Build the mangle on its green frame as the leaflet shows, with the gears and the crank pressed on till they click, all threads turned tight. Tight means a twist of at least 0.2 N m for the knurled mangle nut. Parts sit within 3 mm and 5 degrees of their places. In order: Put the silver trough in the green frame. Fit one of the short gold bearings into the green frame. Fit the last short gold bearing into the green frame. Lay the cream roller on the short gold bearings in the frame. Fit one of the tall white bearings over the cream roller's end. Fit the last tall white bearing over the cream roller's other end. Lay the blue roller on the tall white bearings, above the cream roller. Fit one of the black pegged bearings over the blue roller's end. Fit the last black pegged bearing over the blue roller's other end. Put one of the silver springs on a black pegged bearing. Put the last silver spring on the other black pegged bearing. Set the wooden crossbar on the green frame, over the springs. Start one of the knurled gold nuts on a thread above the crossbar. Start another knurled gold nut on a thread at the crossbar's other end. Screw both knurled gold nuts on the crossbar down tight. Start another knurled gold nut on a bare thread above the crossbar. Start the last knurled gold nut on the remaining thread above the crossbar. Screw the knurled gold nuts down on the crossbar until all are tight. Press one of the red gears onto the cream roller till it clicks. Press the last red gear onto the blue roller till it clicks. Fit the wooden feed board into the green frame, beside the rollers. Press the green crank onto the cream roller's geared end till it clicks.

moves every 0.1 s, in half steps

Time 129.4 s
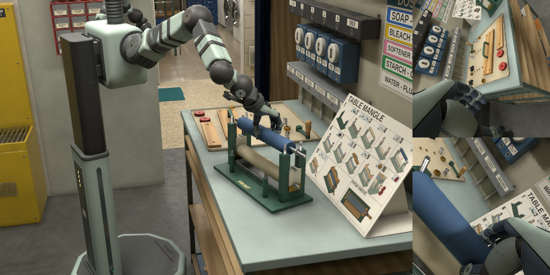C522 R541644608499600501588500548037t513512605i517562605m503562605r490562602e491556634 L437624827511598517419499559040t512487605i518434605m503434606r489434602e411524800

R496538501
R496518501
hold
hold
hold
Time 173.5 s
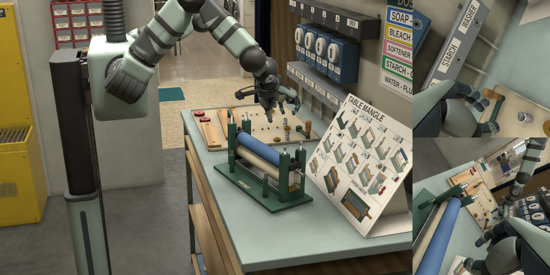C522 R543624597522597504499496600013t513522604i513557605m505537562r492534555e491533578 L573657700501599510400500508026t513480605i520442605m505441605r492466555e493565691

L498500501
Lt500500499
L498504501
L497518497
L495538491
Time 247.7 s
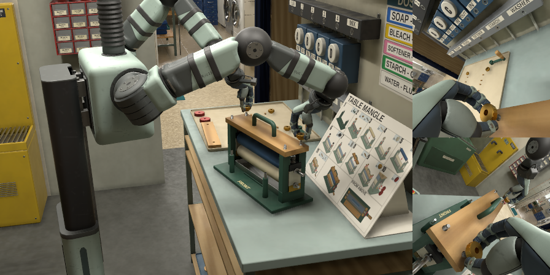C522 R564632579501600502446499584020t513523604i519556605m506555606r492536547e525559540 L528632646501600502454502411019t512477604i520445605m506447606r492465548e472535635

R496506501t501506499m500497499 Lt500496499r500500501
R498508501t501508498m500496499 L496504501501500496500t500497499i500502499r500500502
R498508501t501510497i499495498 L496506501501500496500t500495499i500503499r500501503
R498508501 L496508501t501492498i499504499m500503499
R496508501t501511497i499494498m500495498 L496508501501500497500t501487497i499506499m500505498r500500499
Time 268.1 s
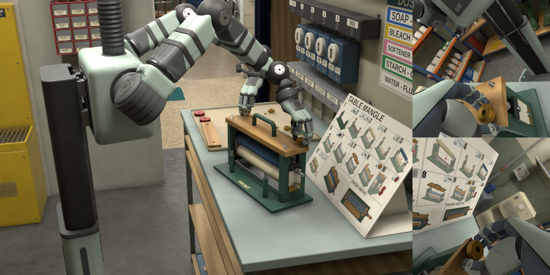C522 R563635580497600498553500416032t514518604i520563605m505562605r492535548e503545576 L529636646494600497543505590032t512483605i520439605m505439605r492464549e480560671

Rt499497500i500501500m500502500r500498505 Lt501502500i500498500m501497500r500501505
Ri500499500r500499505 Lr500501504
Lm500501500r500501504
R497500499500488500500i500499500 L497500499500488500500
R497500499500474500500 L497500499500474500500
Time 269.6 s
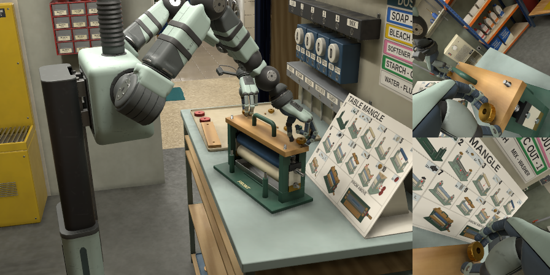C522 R563635580499600496595500468036t513515604i520564605m505564605r492534555e500535565 L529636646497600494478505597036t513485605i520436605m505436605r492466555e468550679

R497500497502464499500 L497500499500466500500
R497502497502466499500 L498500501499466498500
R499502496500466500500 L497500499499466498500
R497502499500466500500 L497500499500466500500
R497500499500466500500 L497502499500466500500
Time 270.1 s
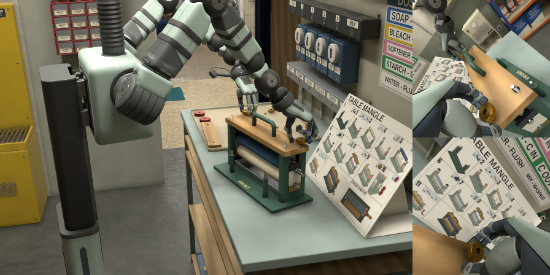C522 R563635579500600497600500500036t513515604i520564605m505564605r492533555e501533557 L529636646500600494448505585036t513485605i520436605m505436605r492466555e463546681

R499500498500464500500 L497502499500464500500
R497500499502464499500 L497500499500464500500
R497500499502466499500 L497500499500466500500
R499500498500466500500 L497500499500466500500
R499502498500464500500 L499500498501466497500
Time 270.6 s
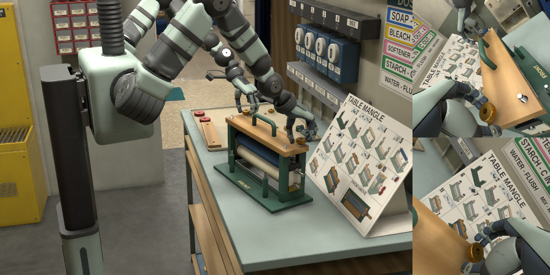C522 R563635579501600497595499532036t513515604i520564605m505564605r492533555e503532548 L528636646501600494423505564036t513485605i520436605m505436605r492466555e459543681

R497502499500464500500 L497502499502466499500
R499502496500466500500 L497500499500466500500e494492495
R497500499500466500500 L497500499500466500500
R497502499500464500500 L498500501499466498500
R497502499500464500500 L497500499499466498500
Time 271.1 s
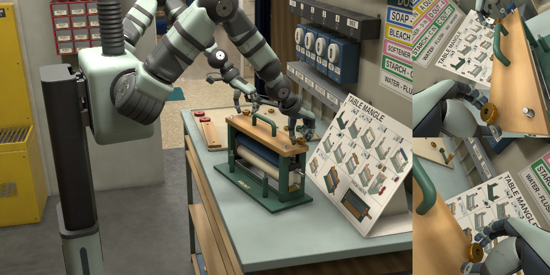C522 R563635579502600498579500561036t513515604i520564605m505564605r492533555e506533539 L529636646504600495407505537036t513485605i520436605m505436605r492466555e458540679

R499502498500466500500 L497502499500466500500
R499500498502466499500 L497502499500466500500
R497500499502464499500 L497500499500466500500
R497502499500464500500 L497500499500466500500
R497502499500466500500 L499500498500466500500
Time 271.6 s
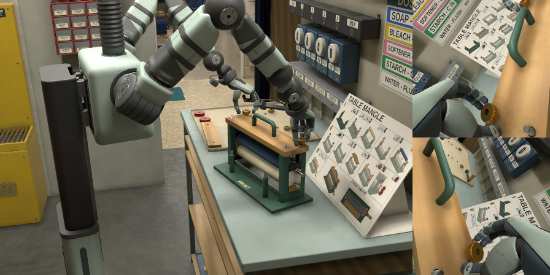C522 R563635579503600499555499584036t513515604i520564605m505564605r492533555e509536533 L529636646505600497400505505036t513485605i520436605m505436605r492466555e460536671

R499500498500466500500 L497502497500466500500
R499500498500466500500 L497502497500464500500
R497502499500466500500 L497500497499464498500
R498502501500464500500 L497500499499466498500
R498502501500464500500 L497500499500466500500
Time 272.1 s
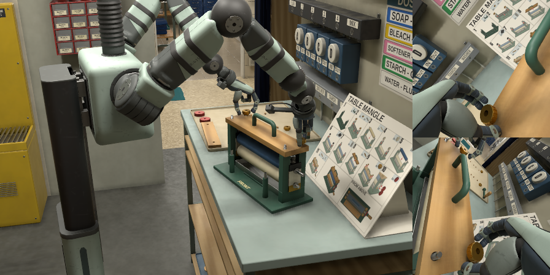C522 R564635579503600500526499597036t513515604i520564605m505564605r492533555e513540530 L528636646506600499404505473036t513485605i520436605m505436605r492466555e465533659

R498500501500466500500 L498502501500466500500
R497500499500466500500 L499502498500466500500
R497500499500466500500 L497502499500466500500
R498502501500464500500 L497502499500464500500
R498502501500464500500 L497502499498464501500
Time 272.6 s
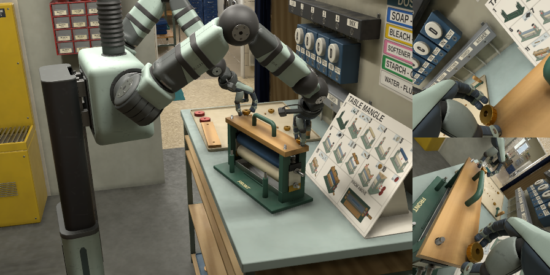C522 R564635579503600501493499600036t513515604i520564605m505564605r492533555e517545531 L528636646506600501417505444036t513485605i520436605m505436605r492466555e469533647

R498502501500466500500 L497502499498466501500
R498502501500466500500 L497502499500466500500
R498500501500466500500 L496502499500466500500
R497500499500466500500 L497500499500466500500
R498502501500464500500 L498500501500466500500
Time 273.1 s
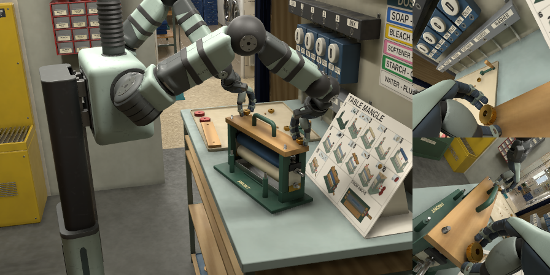C522 R564635579502600502462499592036t513515604i520564605m505564605r492534555e521551532 L528636646505600502439505421036t513485605i520436605m505436605r492466555e472536638

R498502501500466500500 L498502501500466500500
R498502501500478500500 L498502501500476500500
hold
R496500501500498500500
hold
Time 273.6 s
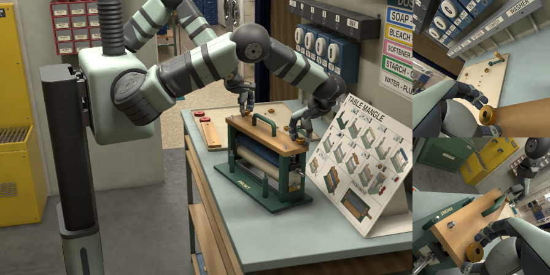C522 R564635579502600502446499584036t513515604i520564605m505564605r492534555e523556534 L528636646505600503454505411036t513485605i520436605m505436605r492466555e474538635

hold
Rt499501500i500499500m500499500 Lt500499500i500501500m500501500
Rt499504500i500496500m500495500 Lt500495500i500505500m500505500
Rt500505500i500495500 Li500505500
Rm500495500 Lt500495500i500505500m500505500
Rt500504500i500496500m500495500 Lt500495500i500506500m500505500
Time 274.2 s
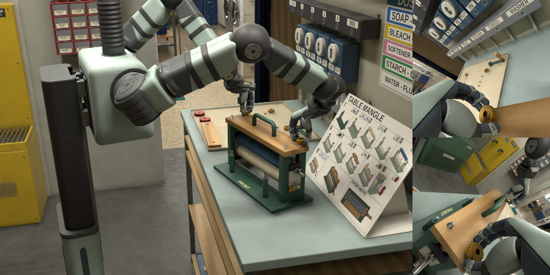C522 R564636579501600502446499584026t513520604i520559605m505559605r492533555e523556534 L528636646505600503454505411026t513480605i520442606m505442605r492466555e474538635

Rt500504500i500496500m500495500 Lt500496500i500506500m500505500
Rt500504500i500496500m500495500 Lt499500500i500506500m500505500
Rt500499500i500495500m501500500 Lt500501500i500501500m500503500
Rt500503499i500499500m500498499 Lt501492498i499504499m500503499
Rt501512497i499496499m500494498r500501499 Lt502482495i499507497m500506497r500500498
R497500499500504500500t501516496i499494498m500492497r500500497 L497502499500502500500t502476492i499511496m499509495
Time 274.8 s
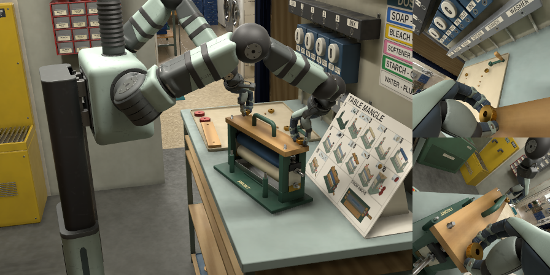C522 R564635579501600502447499585020t513522604i520555605m505555605r492534555e523556534 L528636646505600503454505412019t512478604i520446605m505446605r492466554e474537635

R497500499500536500500 L498502501502534499500t502478493r500500498
R498500501502574499500t502515496i499493498m500492497r500500498 L498500501502574499500i498511496m500509496r500500498
R496500501501576497500t502516496i499492498m499491497r500500498 L496500501501576497500t503478493r500500498
R496500499499554498500t503517495i499491497m499490496r500500498 L496500501501554497500r500500498
R497500499500540500500t503519494i499491497m499489496r500500498 L499500503500540500500
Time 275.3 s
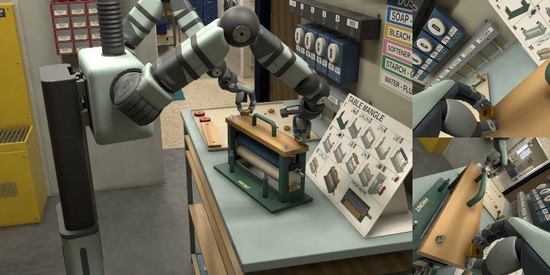C522 R564636579503600501495499600019t511523604i520555605m505555605r492534551e517546531 L528636646506600501416506446018t513477604i520446605m506446605r492466551e469533645

R497500499500536500500t504521493i498490497r500500498e484480490 L498500501500534500500t502479493r500500498
R497500499500534500500r500500498 L499498503499534498500
R498500501500534500500r500501498 L499500503502534499500
R498500501500536500500 L499500503502534499500r500499498
R498500501500536500500 L499500503500534500500e482508558
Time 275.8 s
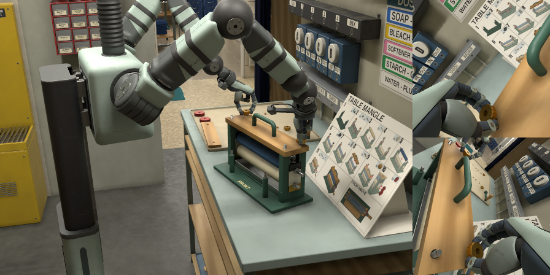C522 R564636579503600501528499596018t512524604i520555605m504555605r492535548e513541530 L528636646506600499403506475018t514477604i520446605m506447605r492465549e465533657

R497500499500534500500 L499500503500534500500
R496500499500534500500r500501499 L499500503500534500500
R496500499499534498500 L499500503502536499500m499508497r500499499
R498500501500536500500 L499500503502536499500
R498500501500536500500 L499500503500534500500
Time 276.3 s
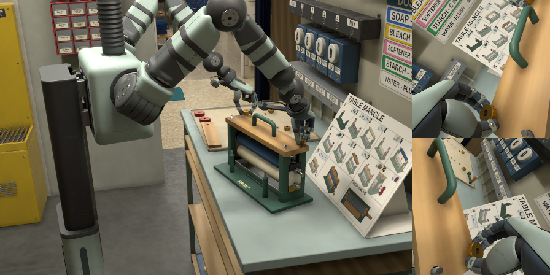C522 R564636579503600500557499582018t513524604i520556605m504555606r492536547e510537532 L528636646505600497400505507018t515477604i520446605m505447605r492464547e461536670

R498500501500534500500 L499500503500534500500
R498500501500534500500 L499502503500534500500t499479493
R496500499500534500500 L499502503500534500500
R496500499500536500500 L499502503500536500500
R498500501498536501500 L499502504500536500500
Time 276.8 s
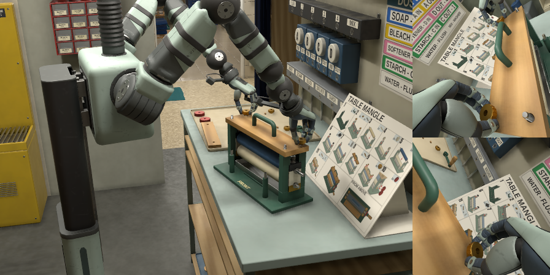C522 R564636579503600499581499559018t513524604i520556605m504555606r492536547e507534538 L529636645504600495408506539018t515477604i520445605m505447605r492464547e458540678

R498500501498534501500 L497502505502534499500
R496500501500534500500 L499502503503534501500t498479493i499513496
R496500501500536500500 L499502503501534502500
R498502501500536500500 L499502503500534500500
R498502501500534500500 L499502503500534500500
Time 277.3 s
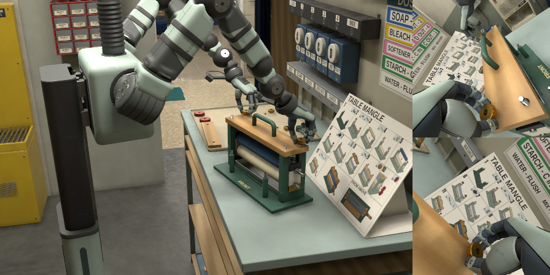C522 R564636579502600498595499530018t513524604i520556605m504555606r492536547e504532547 L529636646503600494425506565018t514476604i522445605m505447605r492464547e459543681

R496500501500534500500 L499502503501536502500
R498500501500536500500 L499502503501536502500
R498502501500536500500 L499502503501534502500
R496500501500536500500 L499502503500534500500
R496502499498536501500 L498502501502536499500
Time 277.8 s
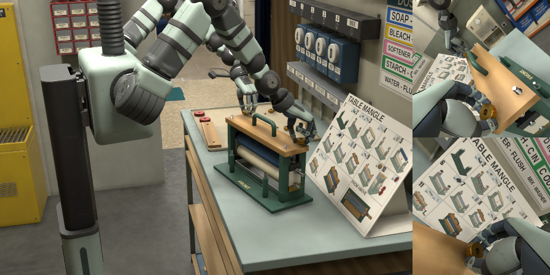C522 R564635579501600497600499498018t513524604i520556605m504555606r492536547e501533557 L529636646501600493449506586018t513476604i522445605m505446605r492464547e462546681

R498502501498534501500 L498504501503536501500
R496502499500534500500 L498504501501534502500
R496502499500536500500 L498502501501534502500
R498502501500536500500t502519493i499488496 L498502501501536502500
R498502501500534500500 L498504501501536502500
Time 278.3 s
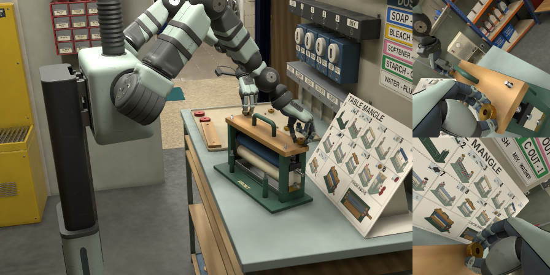C522 R564636579500600497594499466018t513524604i520555605m504555606r492536547e500535565 L529636646498600493480506598018t513476604i522445605m505446605r492464547e468550679

R496502501501534502500 L498504501503534501500
R496502501501536502500 L498504501503534501500
R498502501500536500500 L498502501501534502500
R498502501500534500500 L498504501501536502500
R496502501500534500500 L498504501503536501500
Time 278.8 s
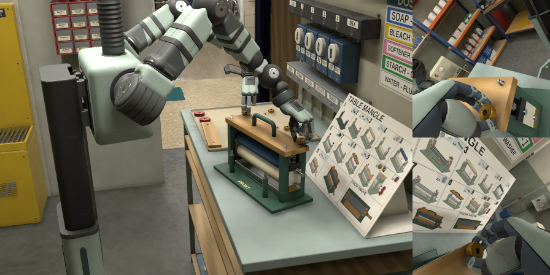C522 R564636579499600497578499438018t512524604i521555605m504555606r492536547e501539571 L529636646497600494512506599018t512476604i522445605m505446605r492464547e474554676

R498502501500534500500 L497504499503534501500
R498502501500534500500 L497504499501534502500t501481494i496514496m500510496
R498502501500536500500 L497504499501536502500
R498502501501534502500 L497504499503534501500
R497502499501524502500 L497504499503524501500
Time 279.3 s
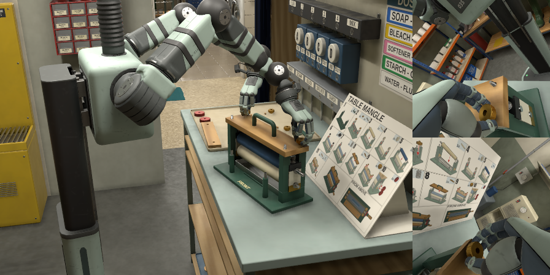C522 R564636579497600498555499417018t512524604i521555605m504554605r492536547e503545575 L529636646495600496541506591018t512476604i520445606m505446605r492464547e479559672

hold
R496502501
hold
Rt502516495i498489497m500491496 Lt501483495i498512496m500508497
Rt501507499i499496499m500496499 Lt500493498i499505499m500503499
Rt500499500i500501500m500501500 Lt500501500i500499500m500499500
hold
Rt500499500 Li500499500
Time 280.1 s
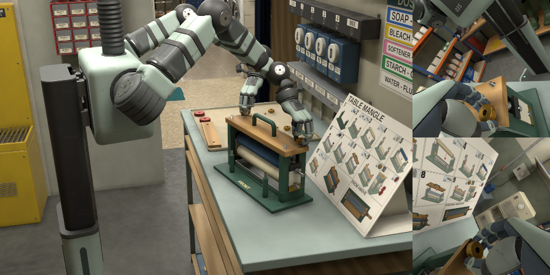C522 R564636579497600498553499415021t513523604i521558605m504556606r492536547e503546576 L529636646495600496543506590021t512478604i520443606m505444605r492464547e480560671

Ri500500499m500501500 Lt500501500m500499500
Rt500498500i500502500m500502500 Lt500502500i500498500m500498500
Rt500494500i500506500m500507500r500499502 Lt500506500i500494500m500494500r500501502
Rt500493500i499508500m501509499r500499504 Lt500508500i500492499m500492500r500501504
Ri499505500m501505499r500498505 L497500499t500505500i500495499m500494500r500501504
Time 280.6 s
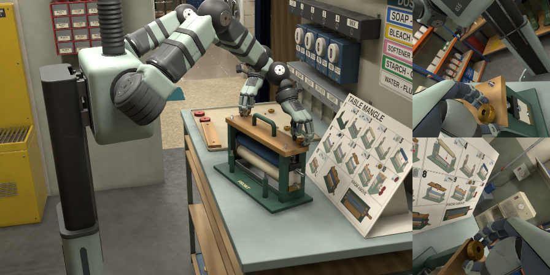C522 R563636580497600498553500415032t513518604i521563605m504562606r492535549e503546576 L529636646494600496543506590032t512483605i520438606m505439605r492465549e480560671

Ri499501500r500499505 Lr500501505
Rr500499504 Lr500501504
Rr500500503 Lt501500500i500501500r500501504
R499500498500488500500i500499500 L497500499500488500500
R499500498500474500500 L498502501500474500500
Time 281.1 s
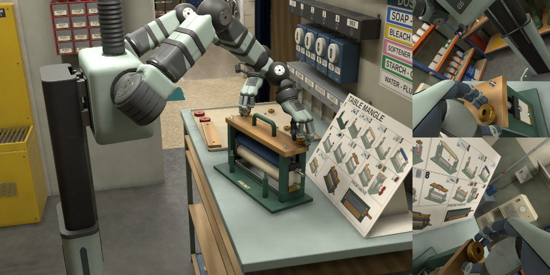C522 R564636580497600497558500419036t513515604i520564605m505564605r492534555e503545575 L529636646495600496538506592036t513485604i520436605m505436605r492466555e480559671

R497500497499466498500 L498502501500466500500
R495500497499464498500 L496500499500466500500
R496500499500464500500 L497500499500466500500
R497502499500466500500 L498502501500464500500
R499502498500466500500 L498500501499464498500e475484522
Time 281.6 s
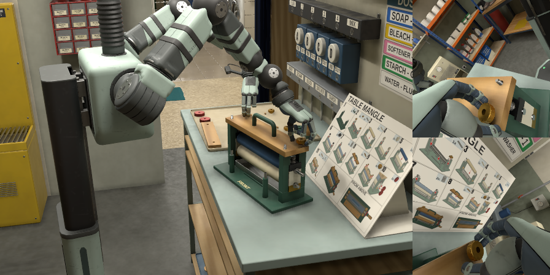C522 R563636579499600496581499442036t513515604i520564605m505564605r492534555e501540571 L529636646496600495506505600036t513485604i520437605m505436605r492466556e474555675

R499500498500466500500 L497500499499466498500
R497500499500464500500 L497500499500466500500
R497502499502464499500 L497500499500466500500
R497502499502466499500 L497500499499466498500
R497500499500466500500 L498502501500464500500
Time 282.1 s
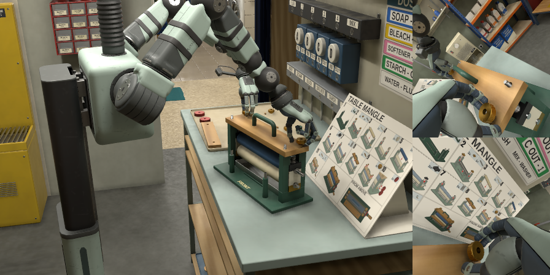C522 R563636579500600496596499471036t513515604i520564605m505564605r492534555e500535565 L529636646498600494475505597036t513485604i520437605m505436605r492466556e468550679

R497500499500466500500 L498502501500464500500
R497502499500464500500 L498500501500466500500
R499500496500464500500 L497500499500466500500
R499500496502466499500 L497500499499466498500
R499502498502466499500 L497500499499466498500
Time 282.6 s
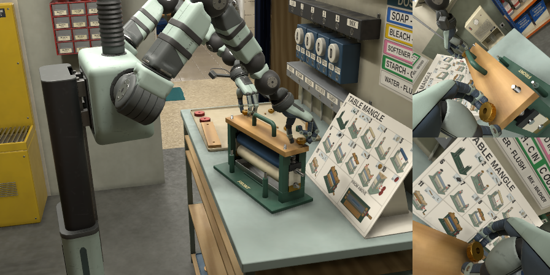C522 R563636579501600497600499500036t513515604i520564605m505564605r492534555e501533557 L529636646500600494448505585036t513485604i520437605m505436605r492466556e463546681

R499502498500466500500 L497500499500466500500
R497500499500464500500 L497502499500466500500
R497500499500464500500 L497500499500466500500
R497500499501466497500 L497500499500466500500
R499502498500466500500 L497500499499466498500e490492501
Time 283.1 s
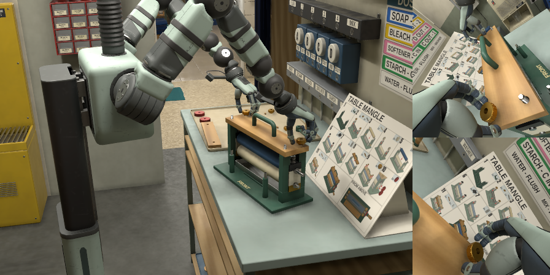C522 R563636579502600497594499535036t513515604i520564605m505564605r492534555e503532548 L529636646502600494422505562036t513485604i520437605m505436605r492466556e459543681

R499502498500464500500 L497502499499466498500
R499502498500464500500 L497502499500466500500
R497500499500466500500 L497500499500466500500
R497500497500466500500 L497500499500464500500
R497500499502464499500 L497500499500464500500
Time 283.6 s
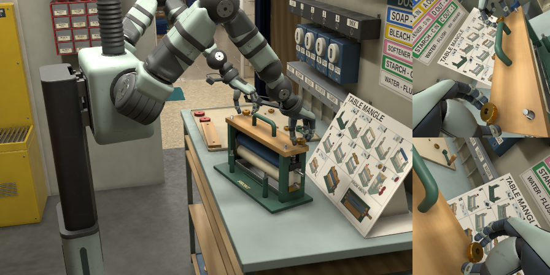C522 R563636579503600498577499564036t513515604i520564605m505564605r492534555e506533539 L528636646504600495406505533036t513485604i520437605m505436605r492466556e458540679

R499502498500464500500 L497500499500466500500
R499502498500466500500 L499500498500466500500
R497502499500466500500 L497502499500466500500
R497502499500464500500 L497502497502466499500
R497500499500464500500 L497500497501466497500
